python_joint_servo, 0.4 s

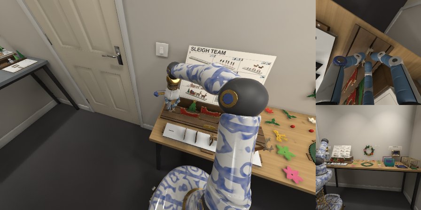R joints -6 32 32 87 -18 67 44, 502 235 65, 0 0 -100, 100 -4 0, 16, tips 0 -16 147, 13 8 146, -14 8 147. Torso joints 401. Base. Head 16 48. Camera 16 173 604, 65 19 -74, 28 -96 0
arm.servo_j([-0.103, 0.554, 0.558, 1.510, -0.308, 1.171, 0.761])
arm.gripper.move(0.016)
arm.move_thumb(0.000, -0.016, 0.147)
arm.move_index(0.013, 0.008, 0.146)
arm.move_middle(-0.014, 0.008, 0.147)
torso.move(0.401)
base.move(0.000, 0.000, 0.000)
head.move(0.288, 0.832)

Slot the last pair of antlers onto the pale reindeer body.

arm.servo_j([-0.110, 0.584, 0.538, 1.567, -0.327, 1.078, 0.774])
arm.move_index(0.012, 0.008, 0.146)
